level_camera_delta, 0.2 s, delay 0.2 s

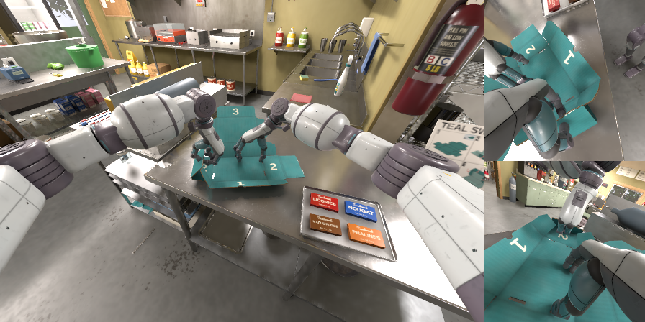R 41 527 606, -6 98 -19, -100 -6 3, 79, tips 21 9 153, 30 109 155, 6 107 154. L -166 493 544, -56 83 -3, -83 -56 -6, 0, tips 25 -36 133, 30 -57 132, 9 -54 81. Base. Head 0 42. Camera 550, 0 67 74, 100 0 0

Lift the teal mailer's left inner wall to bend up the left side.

R502513500499500497507t500496499i500500500m499507502 L527459503499500493500t499495499i500501499m500498498 B500500500
